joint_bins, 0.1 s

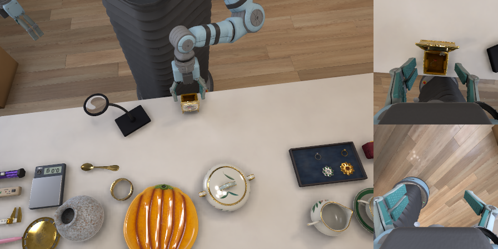R joints 31 24 82 22 -114 -3, 428 -354 100, 0 0 -100, 0 -100 0, 120. L joints -16 40 130 27 -102 72, 260 355 70, 15 17 -97, 76 -66 0, 86. Torso joints 357. Camera 601 668 844, -29 -29 -91, -63 78 -5

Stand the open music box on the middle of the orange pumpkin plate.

128 128 128 128 128 128 255 121 116 132 103 134 120 192 128
